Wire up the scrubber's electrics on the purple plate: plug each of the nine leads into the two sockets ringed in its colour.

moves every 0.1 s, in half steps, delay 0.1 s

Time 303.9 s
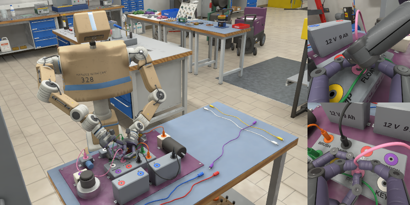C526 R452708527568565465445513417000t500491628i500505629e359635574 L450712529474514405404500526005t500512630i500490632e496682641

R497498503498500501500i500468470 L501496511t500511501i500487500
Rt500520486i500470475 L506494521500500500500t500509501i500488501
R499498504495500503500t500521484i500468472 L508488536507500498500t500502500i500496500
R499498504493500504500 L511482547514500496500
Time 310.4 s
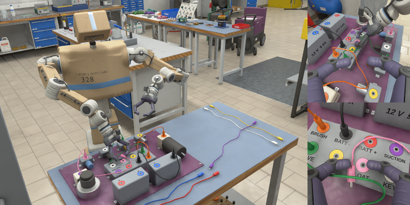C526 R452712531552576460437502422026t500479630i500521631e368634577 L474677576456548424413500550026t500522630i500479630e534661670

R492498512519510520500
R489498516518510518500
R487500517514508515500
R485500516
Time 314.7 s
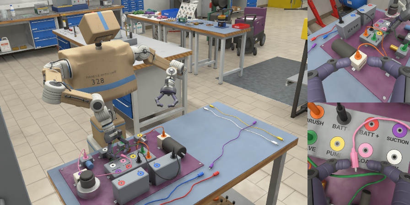C526 R448714536536588469431503428026t500478631i500521631e376626546 L507677595480549415403500523026t500522630i500479630e535664701

R444498498500510500500 B506502526
R440498497500510500500 B507503526
R442498498499510502500t500501499 B507503525
R444498498499510502500 B507503525
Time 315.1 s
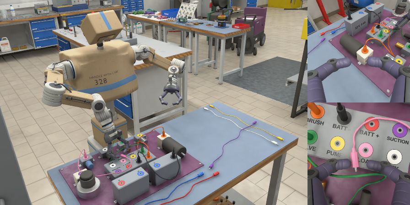C526 R448713536536588469431504428026t500478631i500521631e378625540 L514677601486549414401500516026t500522630i500479630e533664708

R446498499500510500500 B506502524
R447498497500510500500 B506503523
R449498497500510500500 B506503523
R452498499500508500500 B506502522
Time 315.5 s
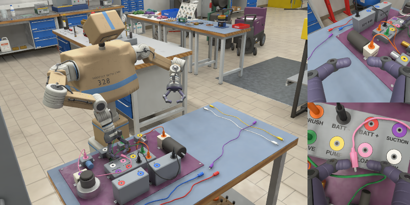C526 R448714536536588469431503428025t500479630i500521631e381625534 L520677606492549413400500509026t500522630i500479630e532664715

R454498499500508500500e474492497 B505502521
R452498499500508500500e474492497 B505502520
R457496498500508500500 B505502519
R461498499500508500500 B505502518
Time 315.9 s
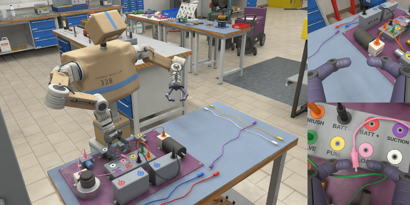C526 R448713536536588469431503428025t500479630i500521631e385624530 L525677612497549413400500503026t500522630i500479630e531664721

R463500498500506500500t500499501 B504502516
R466498501500506500500 B504502515
R469498499499506502500 B503501514
R473498500 B503501512
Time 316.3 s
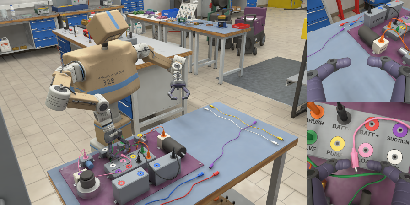C526 R448714537536588469431504428026t500478630i500521631e387624527 L529677616501549413400500498026t500522630i500479630e529664726

R475498499500504500500 B503501510
R477496500 B503501509
R482498499500504500500t500500499 B502501508
R485498500t500501499 B501501506
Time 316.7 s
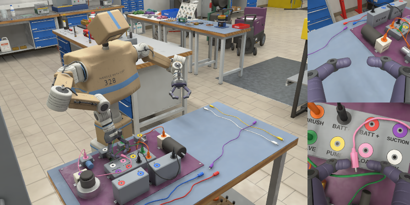C526 R448714536536588469431503428026t500478631i500521631e389624525 L531677618504549413400500495026t500522630i500479630e528664729

R489498501 B501501504
B501500503
R496498501
hold
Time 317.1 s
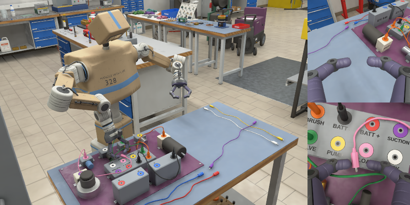C526 R448714536536588469431503428026t500479630i500521631e390624524 L532677620505549413400500494026t500522630i500479630e527664730

hold
hold
hold
R500498500505500506500
R502498501511500512500
